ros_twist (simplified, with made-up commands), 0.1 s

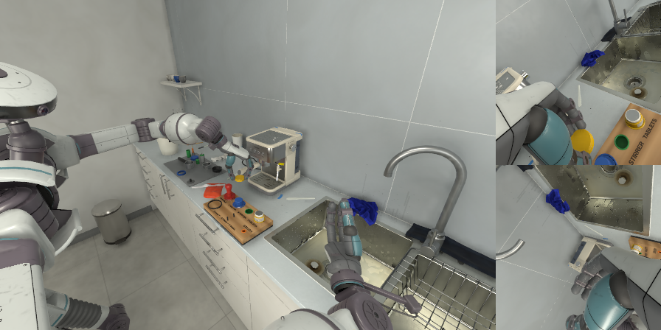R 682 -590 324, 52 48 70, 47 53 -71, 36, tips 21 30 153, 34 86 155, 9 86 155. L 727 -90 199, -2 1 -100, -90 43 2, 36, tips 22 -27 154, 34 -83 155, 9 -83 155. Base. Camera 217 -811 696, 55 71 -45, 77 -63 -5

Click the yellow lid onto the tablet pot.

right_twist: {linear: {x: 0.000, y: 0.000, z: 0.000}, angular: {x: 0.00, y: 0.00, z: 0.00}}
right_gripper: {position: 0.036}
right_thumb: {thumb_x: 0.000, thumb_y: 0.000, thumb_z: 0.000}
right_index: {index_x: 0.000, index_y: 0.000, index_z: 0.000}
right_middle: {middle_x: 0.000, middle_y: 0.000, middle_z: 0.000}
left_twist: {linear: {x: -0.007, y: -0.248, z: -0.168}, angular: {x: -0.04, y: -0.04, z: -0.31}}
left_gripper: {position: 0.021}
left_thumb: {thumb_x: 0.000, thumb_y: 0.000, thumb_z: 0.000}
left_index: {index_x: 0.000, index_y: 0.000, index_z: 0.000}
left_middle: {middle_x: 0.000, middle_y: 0.000, middle_z: 0.000}
cmd_vel: {linear: {x: 0.000, y: 0.000}, angular: {z: 0.00}}
